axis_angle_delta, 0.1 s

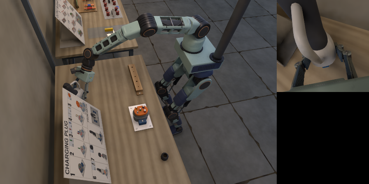R 798 124 35, 45 39 -80, 64 -77 -1, 73. Base. Camera 646 880 999, -18 -58 -79, -97 24 4

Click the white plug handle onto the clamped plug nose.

position: 0.0 0.0 0.6; rotation: -0.87 -0.45 -0.19 0.1; gripper: 6.4
base: 0.0 0.0 0.0
